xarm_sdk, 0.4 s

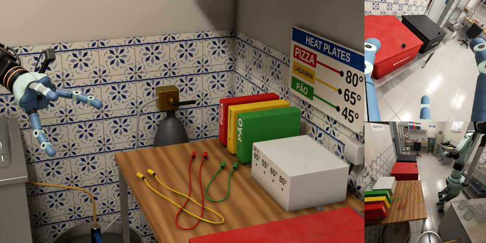R 311 -29 394, 65 -70 -29, -75 -66 -9, 142, tips 0 -82 147, 71 41 147, -71 41 147. Base. Camera 395 -1130 817, 13 92 -37, 99 -14 0
arm.set_servo_cartesian([310.6, -28.7, 393.6, -163.7, -72.1, -64.1])
arm.set_gripper_position(850)
arm.move_thumb(0.0, -81.8, 146.7)
arm.move_index(70.7, 40.7, 146.8)
arm.move_middle(-70.7, 40.7, 146.8)
base.move(0.0, 0.0, 0.0)

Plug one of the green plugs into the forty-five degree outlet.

arm.set_servo_cartesian([315.5, -27.7, 393.5, -163.7, -72.1, -64.1])
arm.set_gripper_position(743)
arm.move_thumb(0.0, -69.8, 146.7)
arm.move_index(60.7, 34.7, 146.8)
arm.move_middle(-60.7, 34.7, 146.8)
